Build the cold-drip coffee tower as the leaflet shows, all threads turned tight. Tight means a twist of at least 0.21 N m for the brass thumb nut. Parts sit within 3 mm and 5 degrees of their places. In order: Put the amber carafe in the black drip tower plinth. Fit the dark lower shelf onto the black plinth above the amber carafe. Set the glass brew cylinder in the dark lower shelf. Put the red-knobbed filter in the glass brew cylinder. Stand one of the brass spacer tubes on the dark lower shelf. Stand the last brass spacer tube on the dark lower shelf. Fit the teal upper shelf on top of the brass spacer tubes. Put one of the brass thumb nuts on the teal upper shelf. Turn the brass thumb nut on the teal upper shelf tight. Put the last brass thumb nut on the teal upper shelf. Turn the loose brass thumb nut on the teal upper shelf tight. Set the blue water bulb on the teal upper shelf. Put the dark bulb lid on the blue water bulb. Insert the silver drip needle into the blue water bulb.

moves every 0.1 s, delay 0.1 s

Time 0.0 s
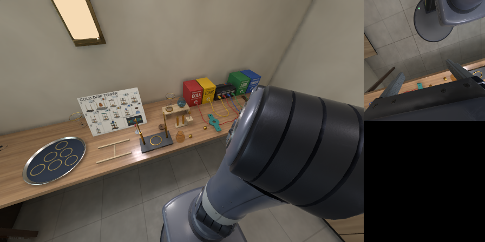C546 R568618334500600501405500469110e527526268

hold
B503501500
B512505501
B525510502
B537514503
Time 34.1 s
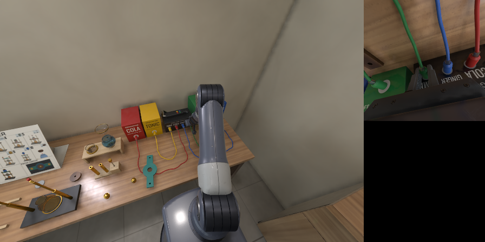C546 R519690424484585550405500469018e528570347

hold
R501499499
hold
hold
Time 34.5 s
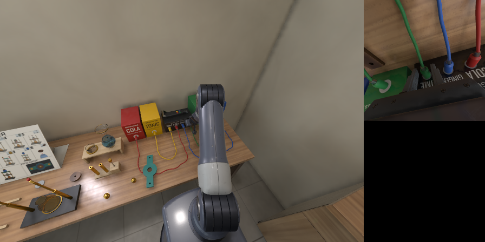C546 R519690424484585550405500469038e528570347

hold
hold
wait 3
R499499500
hold
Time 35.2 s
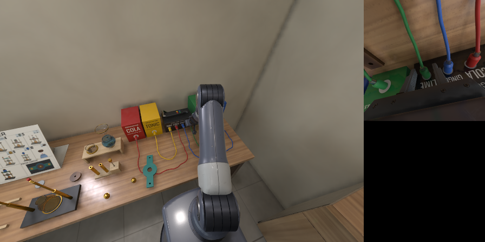C546 R519690424484585550405500469043e528570347

R500499499
hold
hold
R500488499
R500475499
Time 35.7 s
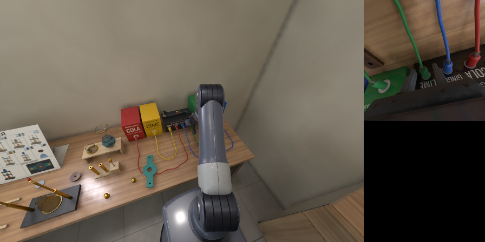C546 R519690424484585550405500469043e528570347

R500461500
R501453500
R501450499
R501449499
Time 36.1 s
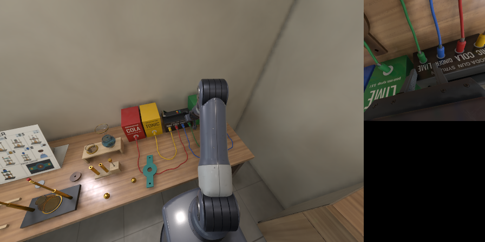C546 R518675424484585550405500469043e528560341

R502449499499501500500
R505451498498502500510
R515469492495506498500
R525489487491510497521
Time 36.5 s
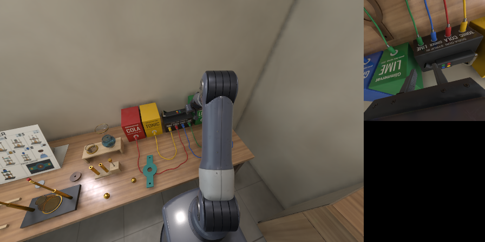C546 R520653424484586549405500470043e528549330

R529510485489513498500
R531526485489513498531
R531535484488513498500
R531537483488513499530
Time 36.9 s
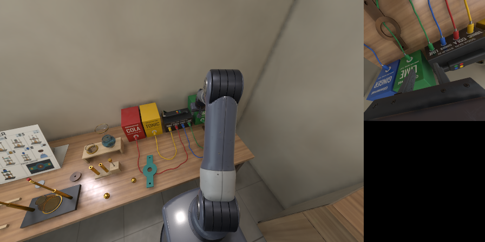C546 R531656418495593537401500487053e531549330

R530536483488513499500
R529536483488513500523
R529535483488513501500
R529535483488513501513
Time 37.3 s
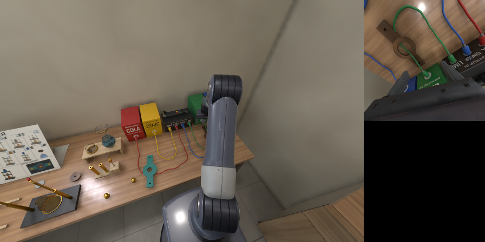C546 R544672411501598520400500507089e536557337

R527534484489512501500
R524533486490511502500
R516526490494508502500
R508518494497504501500
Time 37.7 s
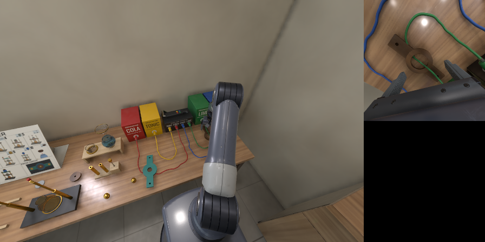C546 R556687404500600503403500525102e543567345

R503508498
R501503499500500499503
hold
R499498499500500500500
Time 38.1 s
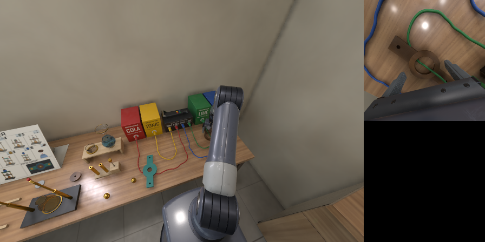C546 R558692403500600500404500528105e545571347

hold
hold
hold
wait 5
R500509499
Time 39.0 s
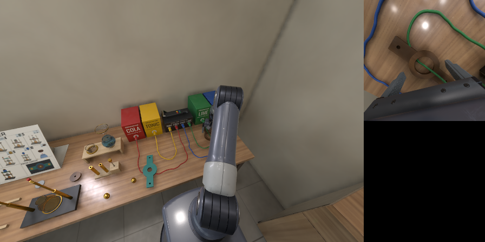C546 R558692403500600500404500528105e545571347

R500517499501500500495
R500517500
R500512499
R500506499
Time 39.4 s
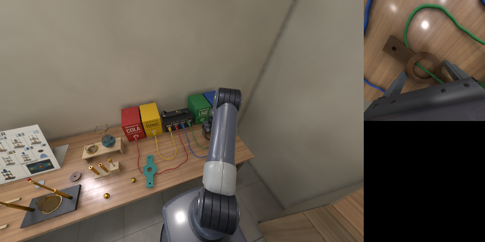C546 R558698403500600501404500528100e545575349

R500502499
hold
R500499499500500500475
hold
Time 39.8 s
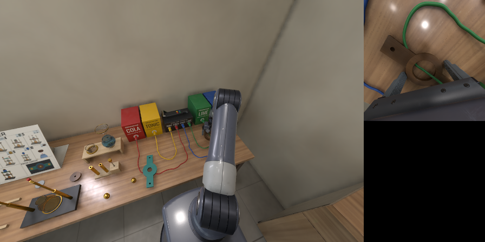C546 R558699403500600501404500528100e545576349

hold
hold
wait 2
R500498500
R500496500
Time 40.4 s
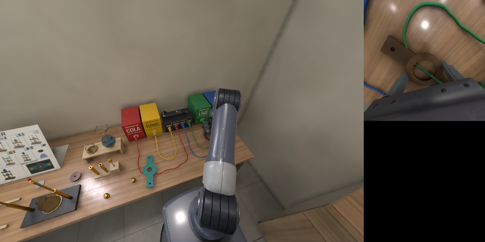C546 R558699403500600501404500528087e545576349

R500494499
R500493498
R501493498
R501493498
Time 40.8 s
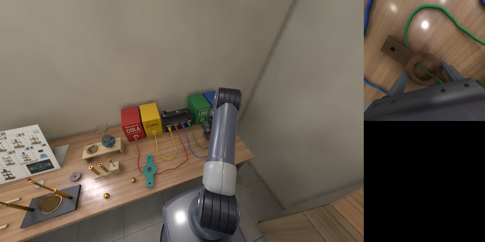C546 R558697403500600501404500528087e545575349

R501494497
R501495496
R501495496
R501495496
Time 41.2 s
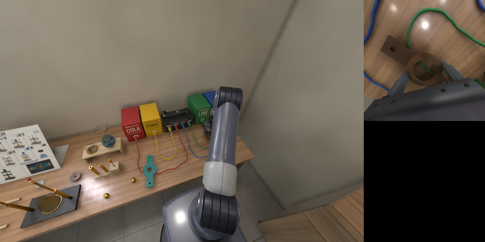C546 R558695401500600501404500528087e545573347

R501495495
R501495495
R501497497
hold
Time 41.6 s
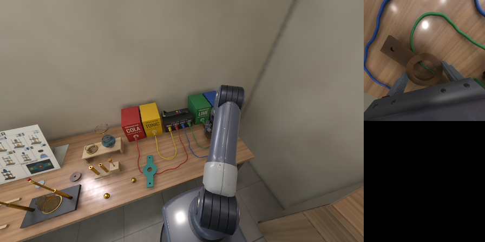C546 R559693400500600501404500528087e545571346

hold
R499497498500499500500
R495486495500496500500
R491472492500493500500
R488460489500490500500
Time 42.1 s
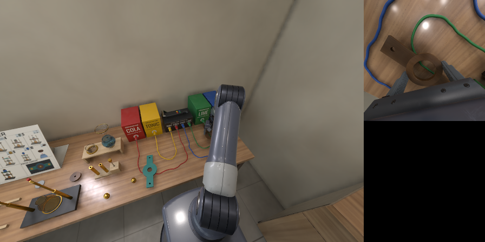C546 R558691399500600501403500526087e545568345

R486455487500488500500
R484453486500486500500
R482453485499486500500
R479456482499486501500
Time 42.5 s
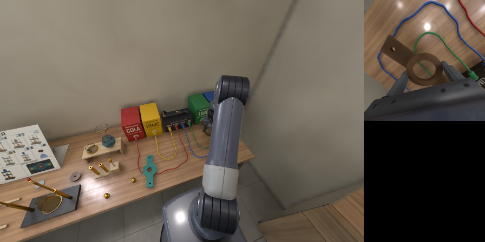C546 R552673394500600501400500508087e540554335

R476461479500486501500
R473470477500486500500
R470478475500486500500
R469486474499487500500
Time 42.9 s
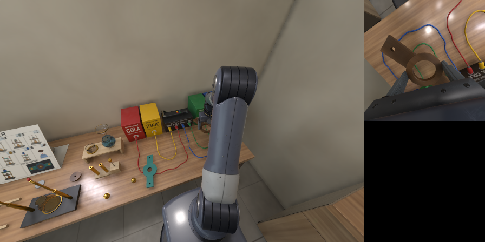C546 R541656386500600501401500487087e534542322

R468491473499488500500
R468496473500489500500
R469499474500490501500
R476500480500492501500
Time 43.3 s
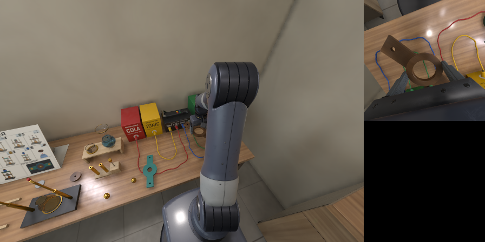C546 R527652375500600501405500469087e528536312

R484500486500494500500
R492499493
hold
hold
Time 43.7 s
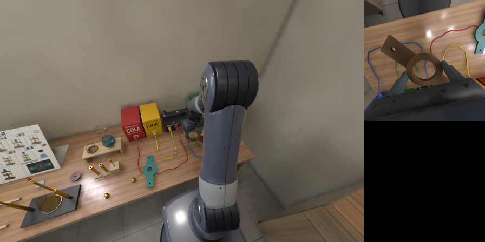C546 R519652368500600501408500460087e525534308

hold
hold
hold
R501500500
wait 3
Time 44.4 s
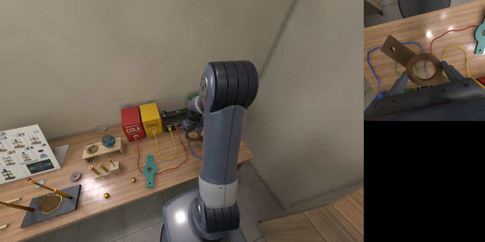C546 R519652369500600501408500460087e525535308

B500501500
B500506500
B500513500
B500521500
B500529500
